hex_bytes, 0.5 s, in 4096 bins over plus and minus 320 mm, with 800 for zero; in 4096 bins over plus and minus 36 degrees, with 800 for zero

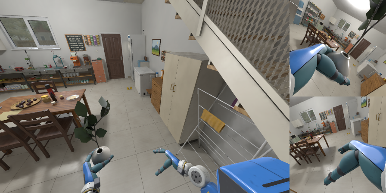R 66 604 294, -84 55 -1, -1 0 100, 96, tips 15 -12 123, 21 106 124, 4 106 125. L -220 516 288, 31 22 92, 95 1 -32, 78, tips 14 5 125, 21 -88 125, 3 -87 126. Base. Head -18 30. Camera 1746, 0 50 87, 100 0 0

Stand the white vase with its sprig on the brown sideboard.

7FF8017FF80080080000080080080080080080080080080080080280180080080056A800800800800800800800800800948805804800800
